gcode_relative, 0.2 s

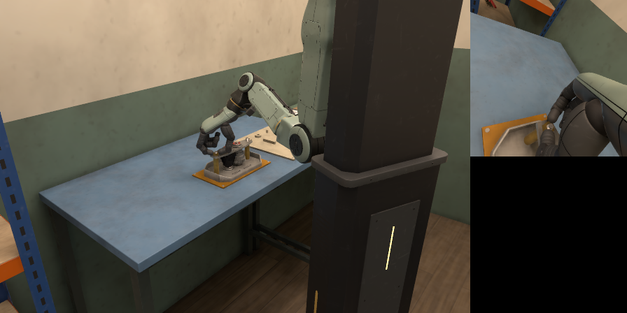R 468 126 76, 0 0 -100, 38 93 0, 4, tips 22 40 129, 24 73 131, 8 52 89, -13 49 80. Base. Camera -642 552 593, 83 -37 -40, -42 -91 -2

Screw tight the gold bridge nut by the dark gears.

G91 G1 X0.0 Y0.0 Z0.0 A0.0 B0.0 C0.0 S0.0
M100 (thumb) 1.4 9.1 -5.0
M100 (index) 2.3 -11.0 -5.9
M100 (middle) 0.0 -0.4 -2.2
M100 (ring) 0.0 0.0 -3.1
